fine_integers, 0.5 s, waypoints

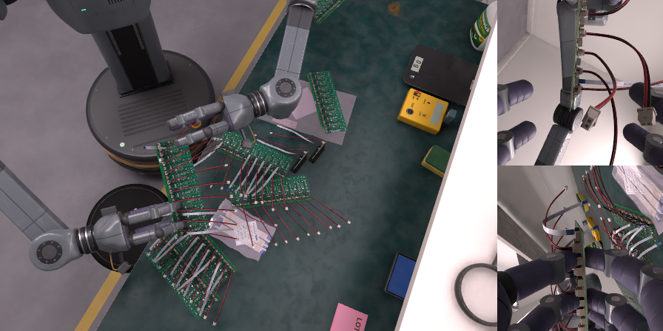R 774 39 158, -1 99 -14, -41 -13 -90, 0, tips 22 -7 175, 22 9 175, -22 10 174, -22 -6 174. L 611 97 229, 7 -100 -3, 44 1 90, 90, tips 22 55 176, 22 -54 176, -22 -54 176, -22 54 176. Camera 1043 115 1006, -36 13 -92, 32 95 1
77355,3887,15780,-16814,3527,3181,0,2224,-670,17454,2211,878,17464,-2211,1017,17400,-2211,-560,17416,61119,9660,22920,15499,4203,-2953,8970,2208,5497,17611,2211,-5393,17594,-2211,-5368,17568,-2211,5397,17589

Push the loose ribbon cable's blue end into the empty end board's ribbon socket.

77345,3903,15821,-16810,3532,3191,0,2248,3142,14747,2211,-4505,12963,-2211,-4293,13002,-2211,4437,13119,60534,16964,23202,15499,4187,-2969,8965,2208,5491,17608,2211,-5493,17594,-2211,-5520,17568,-2211,5497,17589
